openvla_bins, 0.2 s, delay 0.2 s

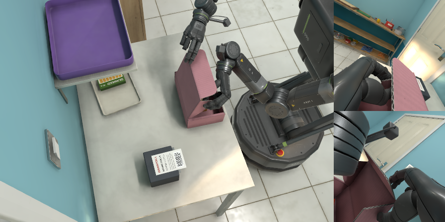R 85 -204 1261, -37 86 34, -8 34 -94, 63, tips 15 8 124, 24 86 126, 7 86 125, -10 40 66, -21 39 60. L 144 -27 1224, -74 66 12, -57 -71 41, 0, tips 16 -40 123, 24 -53 125, 6 -54 125, -10 -43 56, -22 -42 51. Base. Camera 1249, -2 -44 -90

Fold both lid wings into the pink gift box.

136 129 134 127 123 130 156 128 128 128 128 128 128 128 128 128 128 128 128 128 128 128 134 130 134 125 115 134 0 128 128 128 128 128 128 128 128 128 128 128 128 128 128 128 128 128 128
